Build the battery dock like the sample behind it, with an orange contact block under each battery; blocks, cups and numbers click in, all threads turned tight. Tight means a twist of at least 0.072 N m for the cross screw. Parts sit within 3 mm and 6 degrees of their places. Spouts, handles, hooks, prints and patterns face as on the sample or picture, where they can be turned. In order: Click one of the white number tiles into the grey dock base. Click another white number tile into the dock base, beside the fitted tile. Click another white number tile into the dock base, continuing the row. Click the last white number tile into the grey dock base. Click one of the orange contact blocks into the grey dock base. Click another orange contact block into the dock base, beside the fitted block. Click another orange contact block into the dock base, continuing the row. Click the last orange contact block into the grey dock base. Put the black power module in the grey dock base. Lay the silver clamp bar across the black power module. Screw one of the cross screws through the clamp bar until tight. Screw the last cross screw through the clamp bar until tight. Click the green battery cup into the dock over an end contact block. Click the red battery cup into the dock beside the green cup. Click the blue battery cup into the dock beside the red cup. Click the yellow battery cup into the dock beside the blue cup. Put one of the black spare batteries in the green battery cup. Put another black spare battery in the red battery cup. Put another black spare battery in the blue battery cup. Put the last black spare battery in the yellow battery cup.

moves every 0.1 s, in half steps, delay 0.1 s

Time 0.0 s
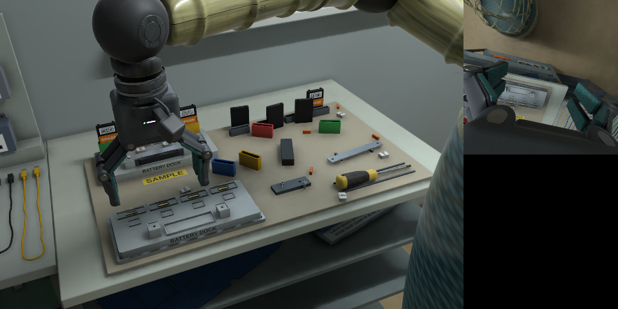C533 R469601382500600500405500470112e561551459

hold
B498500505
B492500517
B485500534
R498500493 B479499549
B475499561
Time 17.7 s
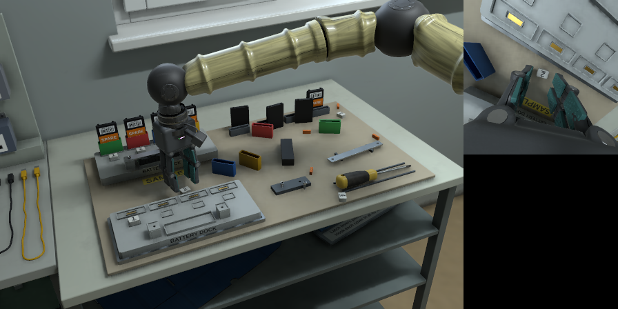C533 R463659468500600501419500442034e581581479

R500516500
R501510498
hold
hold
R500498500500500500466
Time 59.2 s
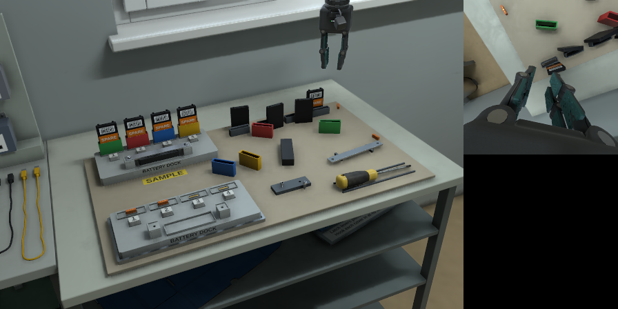C533 R569634563499600499404500528030e664574489

R528610528503482499500
R513600511503486499500
R505582504502490501500
R500556500502494501500e500528504
R499536497
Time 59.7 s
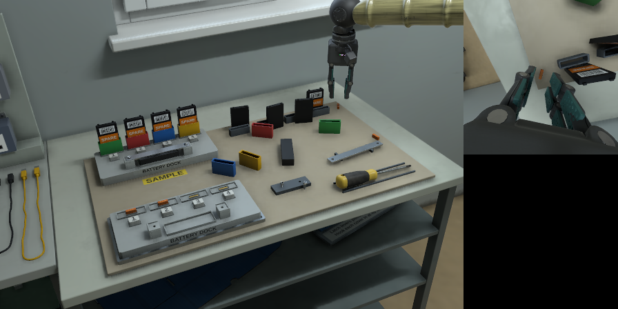C533 R572656565500600500402500518030e666583491

R497516497
hold
hold
hold
hold
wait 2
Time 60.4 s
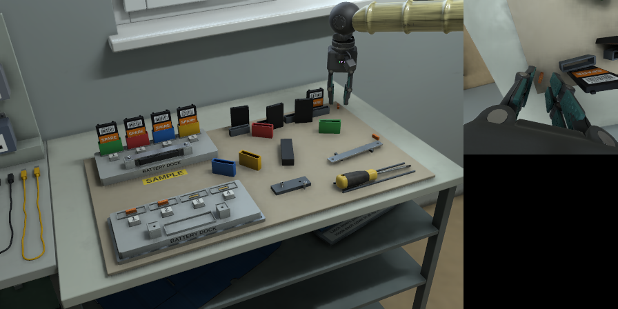C533 R572658565500600500402499518030e666584491

R499498497
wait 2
R499508497500494500488
R499518497500488500500
R499520497
R498514499
R498506499
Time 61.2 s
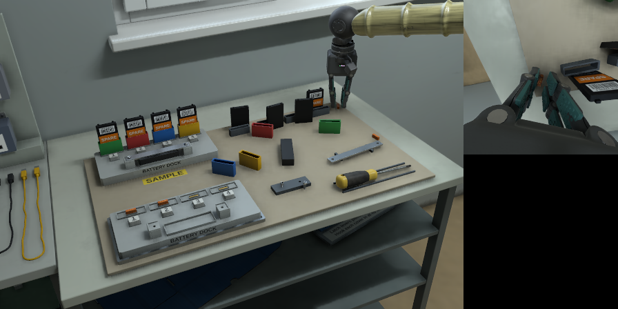C533 R572661565500600500401500513018e665586491

hold
R501498498500500500482
hold
hold
hold
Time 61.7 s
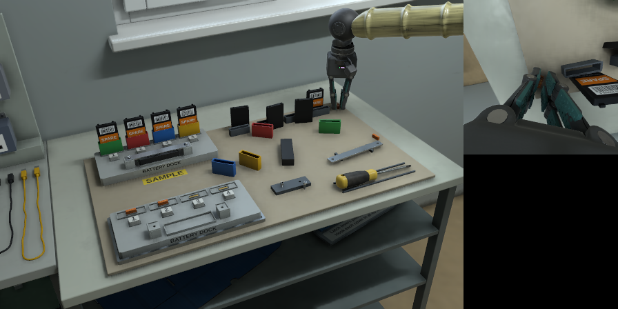C533 R572662565500600500401500513006e665586491

hold
hold
R498480499500502500500
R497456497500506500500
R492424488500512500500
R481404478501518498500
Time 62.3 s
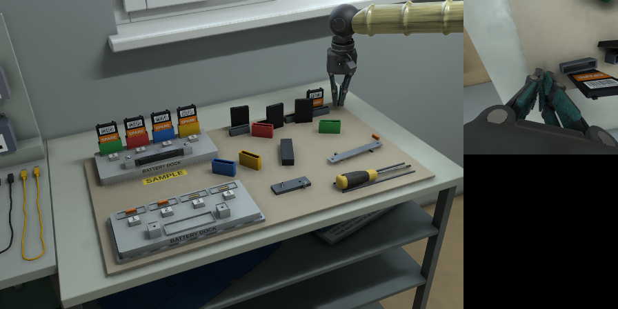C533 R572656565499600500401499516006e666582491

R462398460499520497500
R444410440498520499500
R431432424500520500500
R424454415500522500500e474478501
R418474408498522499500
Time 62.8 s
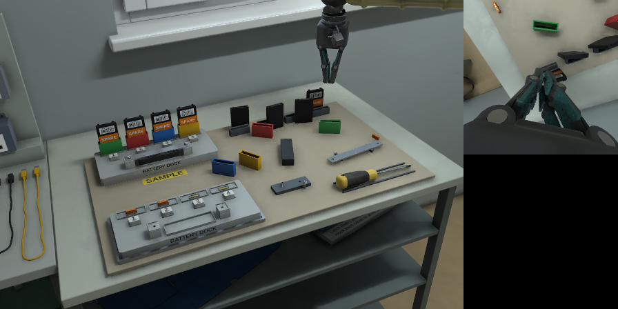C533 R558633550500600501406500534006e662572490

R416490407498522499500
R414500407500520500500
R415504405499520502500
R415508405499520502500
R414508407497522501500e439492502
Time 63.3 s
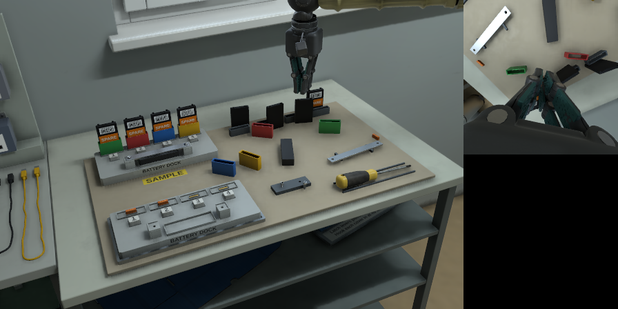C533 R536632525500600501415500552006e649567490

R414508407497522501500e433494502
R415508405500520500500e432492499
R415508405500520500500
R415508405499522502500
R414510407499522502500
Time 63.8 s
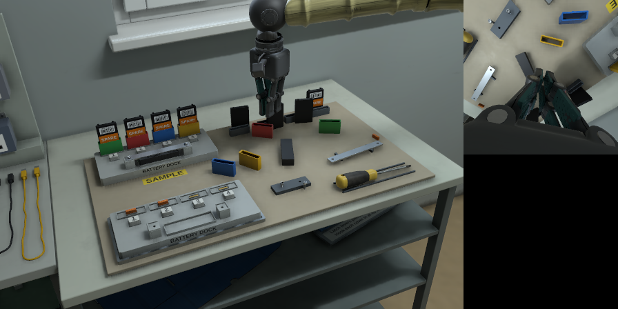C533 R512634500500600500427500568006e629565490

R416510407500520500500
R416508407500520500500
R415508405499520502500
R417512405499520502500
R418518408499522502500e409504475
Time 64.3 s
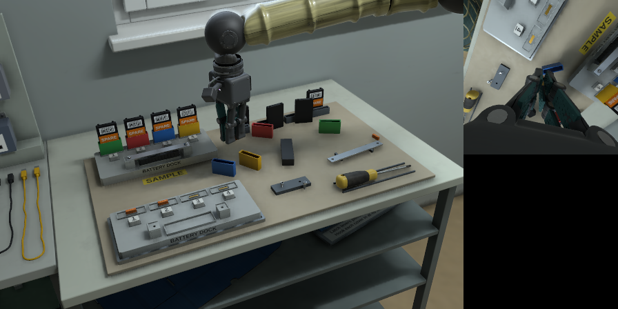C533 R489637474500600500441500581006e605561484

R424530415499522502500
R432544426500520500500
R452554447500520500500
R470556467499520502500
R488546487499514502500
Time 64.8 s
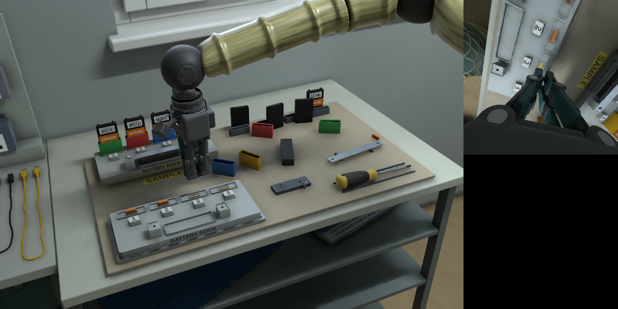C533 R472648455501600500459500591006e586565478

R497532497499508502500
R500516500
R500504500500502500500
hold
hold
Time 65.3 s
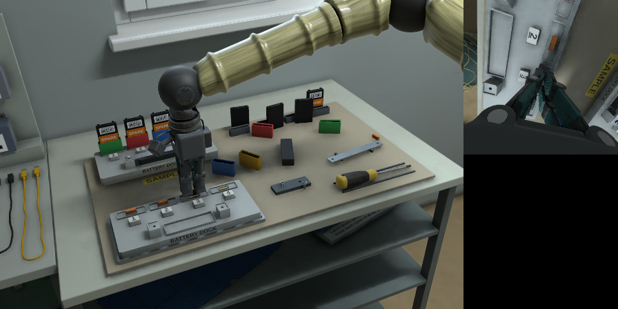C533 R471654454500600500464500593006e585567479

hold
hold
hold
R502500501
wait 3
R500504500
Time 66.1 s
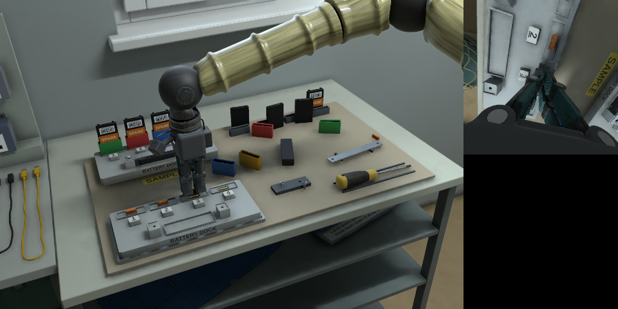C533 R471654454500600500464500593006e585567479

R500508500
R498512499
R498514499
R500514500
R500516500
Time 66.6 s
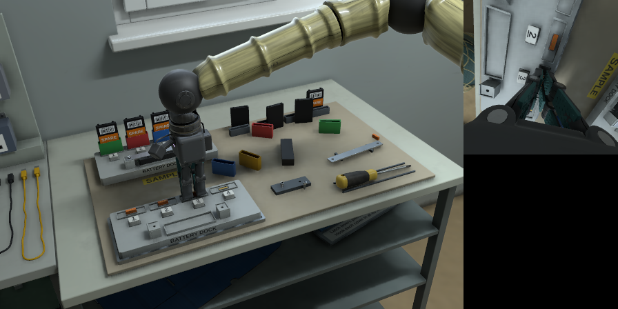C533 R471656454500600500464500593006e585568479

hold
hold
R500506500
R500500500500500500510
R500498500500500500508
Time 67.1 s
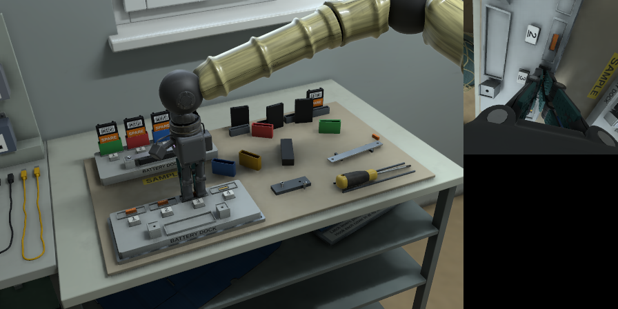C533 R471656454500600500464500593006e585568479

hold
hold
R500496500
R504480501500504500500
R513462505500508500516
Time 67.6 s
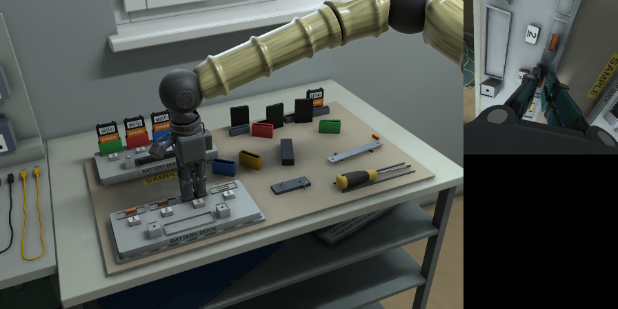C533 R471653455500600500466500594014e585567479

R546458524500520500500
R581468544500530500500
R603484559500536500500
R612496565500536500500e616492532
R612502565501536498500e618500529
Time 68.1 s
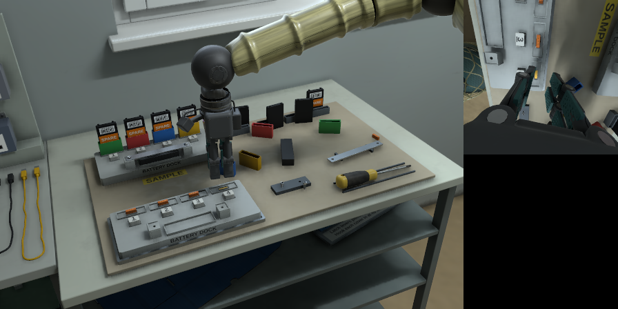C533 R492647467499600500491500600030e608561485

R615504564499536497500
R615504564499536497500
R614504566500538500500
R614506566500538500500
R614504566501536498500
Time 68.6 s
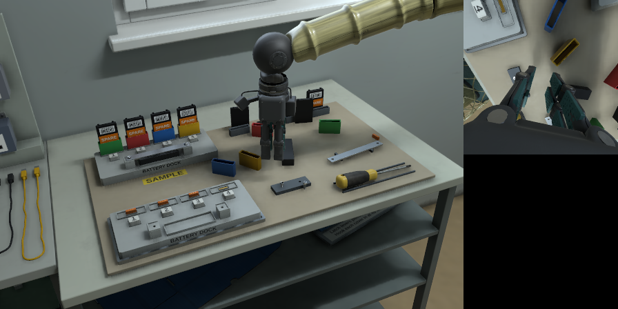C533 R523649484499600500525500597030e640562489

R613504563499536497500e610516498
R613502563501536498500e610520493
R614504566501536498500e610518487
R612504565501536498500e610522483
R612504565501536498500
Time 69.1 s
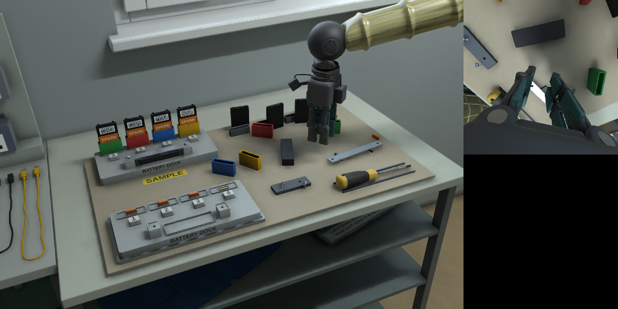C533 R554650502499600500556500583030e671567486

R613504563501536498500
R609506562500536500500
R600508558500536500500
R583518547499536497500
R562526535501534498500
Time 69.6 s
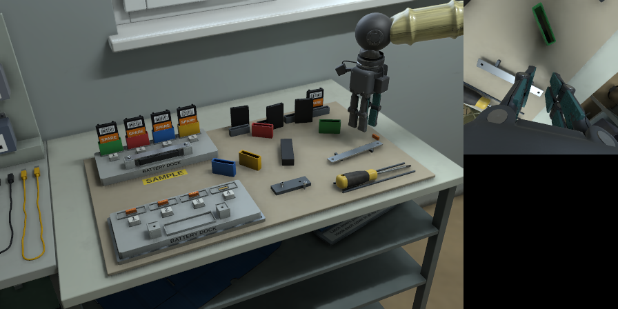C533 R582652517499600500581501559030e694574480

R535530520501526498500
R513526510501516498500
R501514503
hold
R501498498
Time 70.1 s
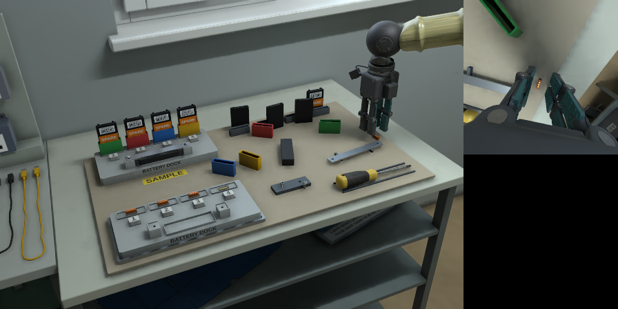C533 R587658520500600500588500548030e697576479

hold
R498502499500500500488
R499508497500504500500
R500516496500508500500
R501518496
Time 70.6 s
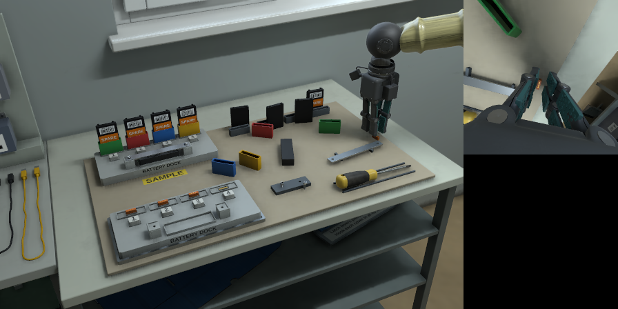C533 R587660520500600500589500545018e697577479

R501516498
hold
R498502499
R498498499500500500482
hold
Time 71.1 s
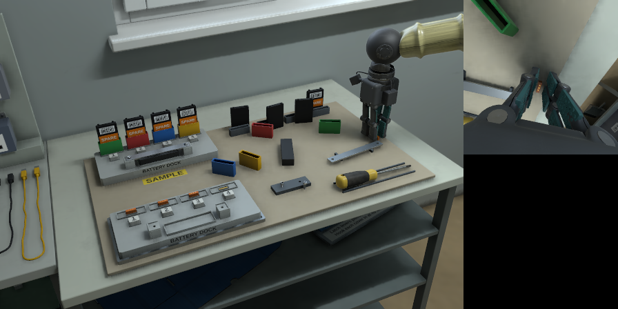C533 R587662520500600500589500545017e697577479

hold
hold
hold
hold
R497480497500498500500
R490460494500492500500e503498499
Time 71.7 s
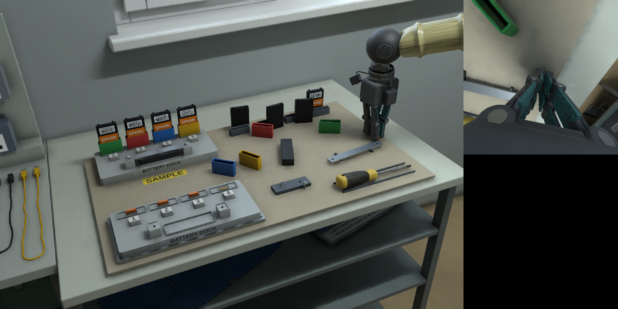C533 R587662520500600500589500545006e697577479

R460448476500478500500e477486508
R426454454501466498500
R399468439501460498500
R389482433500458500500
R387490432500458500500
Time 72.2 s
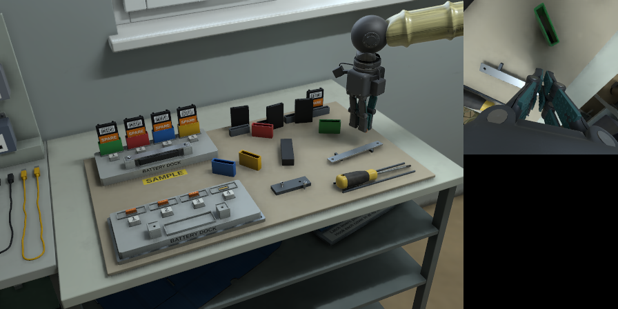C533 R570651510500600500574500567006e682569484

R389494433499460502500
R387496432499460502500e398482520
R387494432499458502500e395486517
R387494432499458502500e388486512
R387492432499458502500e386486507
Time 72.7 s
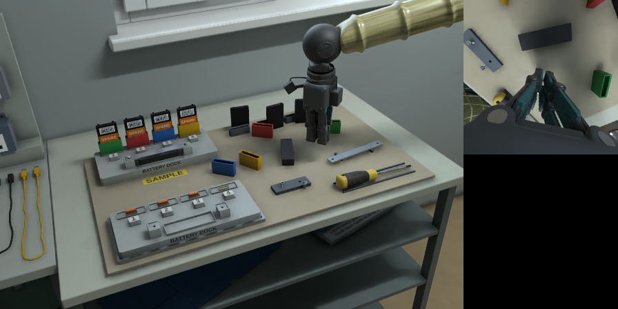C533 R539649492500600500543500590006e653563489

R387494432500458500500e385490503
R387494432500460500500
R387494432499460502500
R389494433499458502500
R392496436499458502500
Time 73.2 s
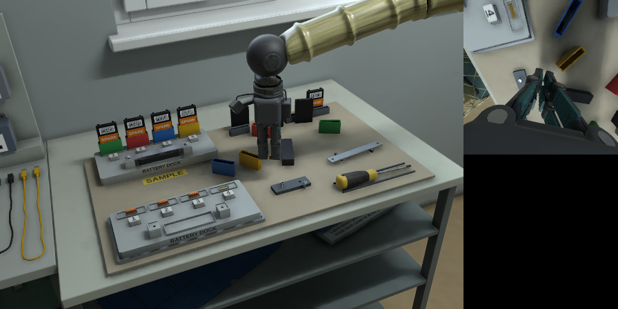C533 R508648474501600500506500600006e620561487

R399502439499460502500
R414512450501460503500
R435520462501460503500e433524489
R463526479499470502500
R486526492499484502500
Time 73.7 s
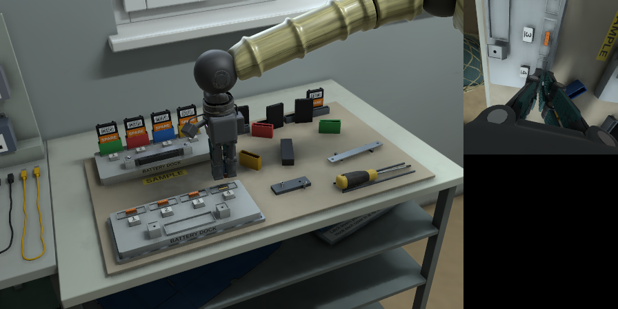C533 R486651460500600500468500595006e599565484

R498518499500494500500
hold
hold
hold
R500504500
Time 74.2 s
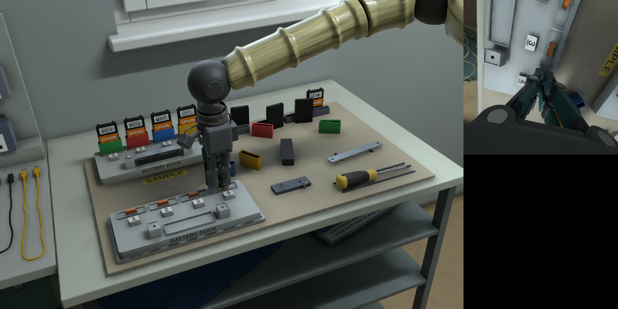C533 R485654460500600500464500593006e598566484

R500508500
R500512500
R500514500
R501514498
R500514500
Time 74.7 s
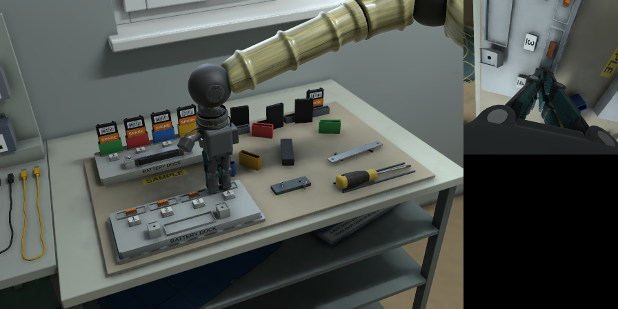C533 R485656460500600500464500593006e598567484

R500514500
hold
hold
R500506500
R500500500499500502510
R500498500499500502508
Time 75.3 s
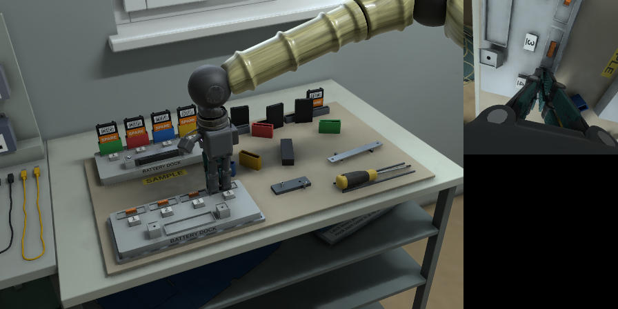C533 R485656460500600500464500593006e598567484

hold
hold
R501496498500498500500
R502480501500496500500
R508462507500490500534
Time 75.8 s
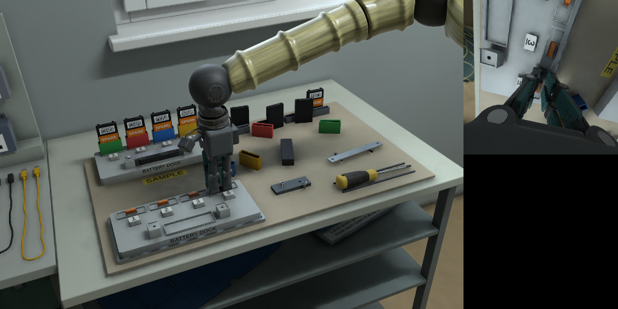C533 R485655460500600500463500593014e599566484

R533456532500472500500
R560464560500452500500
R581480583500444500500
R590496589500444500500
R590504589501444498500e601526522
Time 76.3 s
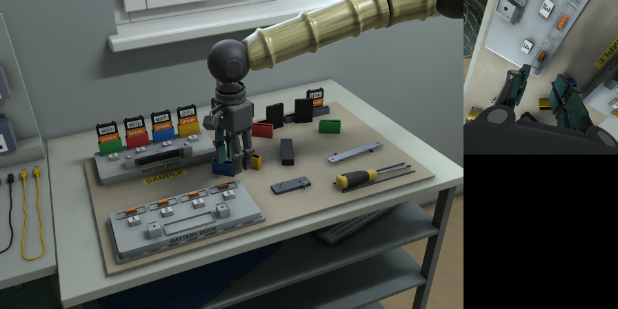C533 R499647474499600500433499574048e619566489

R589504590501444498500
R586508587501444498500
R580512581501444498500
R565522564501444498500
R548528549500446500500
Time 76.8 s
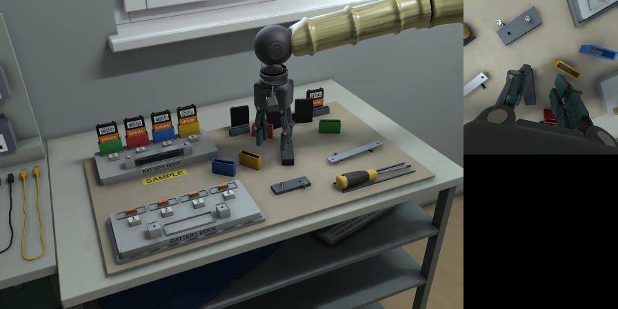C533 R522649497500600500405500530048e642572492

R528530528500460500500
R511526511503476499500
R502516501503490499500
hold
R500498500500500500500
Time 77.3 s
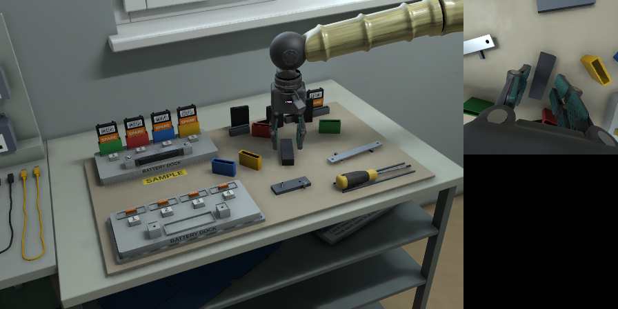C533 R527656502500600500400500505048e645575492

hold
hold
hold
hold
R500508500500500500494
R499516497
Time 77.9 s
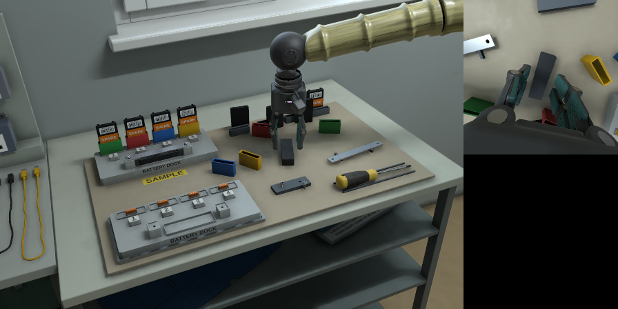C533 R527656502500600500400500505048e645576492

R499524497
R498524499
R500514500
hold
hold
